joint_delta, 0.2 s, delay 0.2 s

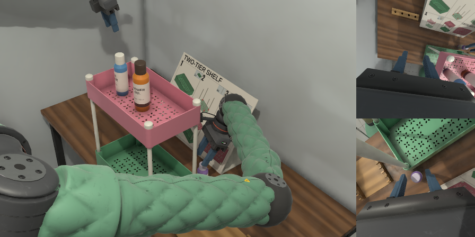R joints 65 15 -85 71 94 -86 -105, 773 81 847, -43 17 -89, 37 93 1, 48. L joints 74 76 -68 109 82 -86 29, 732 525 1173, 22 -1 -98, -5 -100 0, 40. Torso joints 809. Base. Camera -27 -769 1879, 51 62 -60, 78 -63 0

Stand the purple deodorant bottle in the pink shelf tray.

R500500498499500494491500 B500500500
